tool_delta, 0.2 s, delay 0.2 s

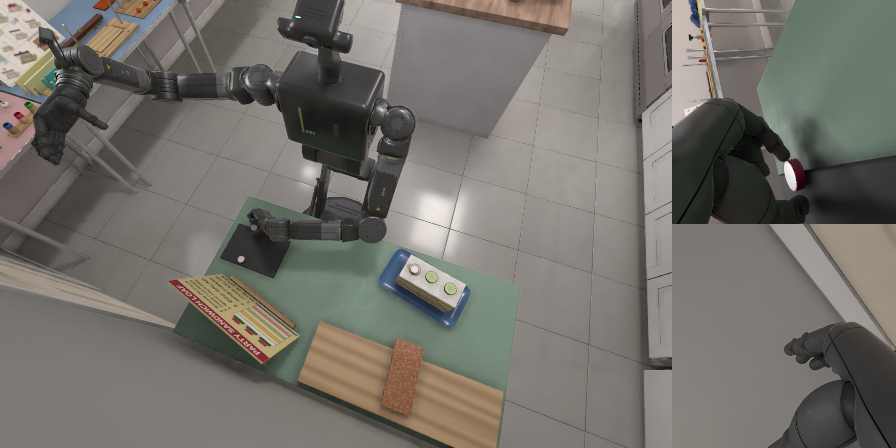R -562 520 444, 66 18 -73, -73 -5 -68, 96, tips 15 -12 123, 21 106 124, 4 106 125, -13 107 122, -28 104 102. L -344 1121 509, -70 71 -13, 10 -8 -99, 20, tips 15 -22 125, 15 -72 125, 6 -43 74, -10 -40 66, -21 -39 60. Base. Camera 1993, -2 91 42, 100 2 0

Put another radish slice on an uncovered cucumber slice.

R500500500500500500500 L501499500500500500493t500495500i500505500m500500500r500500500l500500500 B500500500
